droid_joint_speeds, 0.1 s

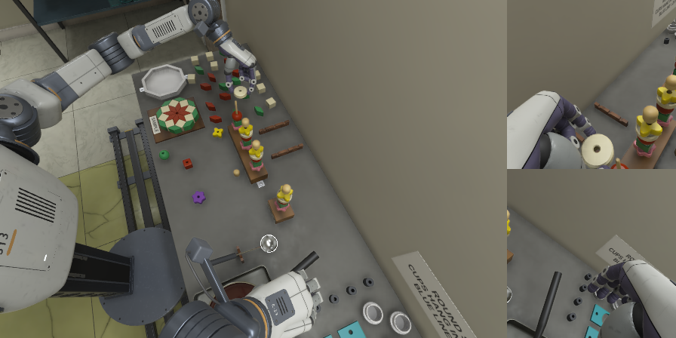R joints 100 52 -81 107 -104 78 -135, 575 -199 278, 0 0 -100, 98 20 0, 70, tips 15 5 124, 21 89 126, 4 90 126, -12 90 121, -28 92 108. L joints 58 61 -36 83 96 -76 3, 592 355 212, -13 -40 -91, -95 32 0, 24, tips 15 -18 124, 15 -70 125, 7 -44 68, -10 -41 61, -21 -40 55. Torso joints 665. Camera 536 -194 773, 7 44 -89, 98 -18 -1

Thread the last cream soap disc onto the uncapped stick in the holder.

[0.00, -0.01, 0.00, 0.00, 0.00, 0.00, 0.00, 0.27, 0.000, 0.000, 0.000, 0.000, 0.000, 0.000, 0.000, 0.000, 0.000, 0.000, 0.000, 0.000, 0.000, 0.000, 0.000, 0.00, 0.00, 0.00, -0.01, 0.00, 0.00, -0.01, 0.91, 0.000, 0.010, 0.010, 0.000, -0.010, 0.010, 0.000, 0.000, 0.000, 0.000, 0.000, 0.000, 0.000, 0.000, 0.000, 0.000]
